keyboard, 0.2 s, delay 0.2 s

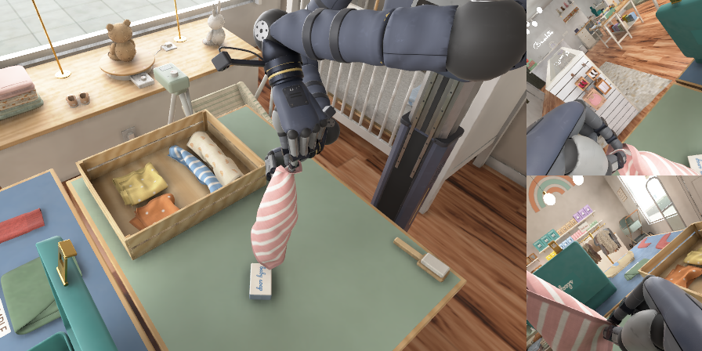R 57 618 556, -12 21 -97, -99 -10 10, 0, tips 14 41 125, 17 52 126, 6 45 63, -10 43 56, -22 42 51. L 64 455 467, 7 99 -15, -34 17 93, 0, tips 16 -40 124, 17 -55 124, 7 -45 63, -10 -43 57, -22 -42 52. Base. Camera 1604, 2 72 69, 100 -3 0

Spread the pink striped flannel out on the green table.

R> a4 r4 w3 i1 q6 j3 L> d2 f1 s1 e2
